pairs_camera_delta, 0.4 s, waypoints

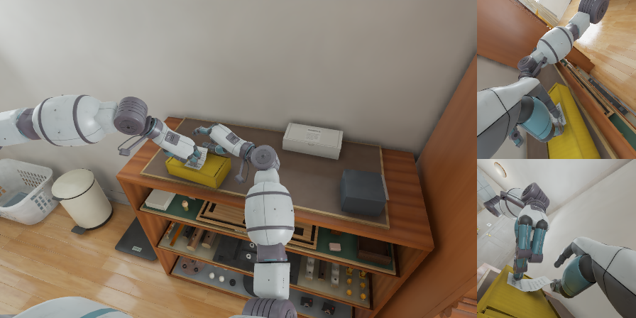R -123 -60 971, -64 7 76, -47 -82 -32, 11, tips 21 47 153, 29 102 157, 9 56 79. L -175 5 934, 10 38 92, -96 -20 18, 3, tips 22 -41 153, 24 -75 154, 8 -54 93. Base. Camera 715, -5 -74 -68

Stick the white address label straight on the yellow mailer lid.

R: position x=+1 y=+0 z=+4 rotation rx=-0.1 ry=+0.0 rz=+0.0 thumb thumb_x=+1 thumb_y=+0 thumb_z=+0 index index_x=+0 index_y=+0 index_z=+0 middle middle_x=+0 middle_y=+0 middle_z=+0 | L: position x=+0 y=+4 z=+7 rotation rx=-0.1 ry=-0.5 rz=+0.5 grip=+5 thumb thumb_x=+0 thumb_y=+0 thumb_z=+0 index index_x=-1 index_y=-9 index_z=+2 middle middle_x=+0 middle_y=+0 middle_z=-1 | base forward=+0 left=+0 turn_left=+0.0
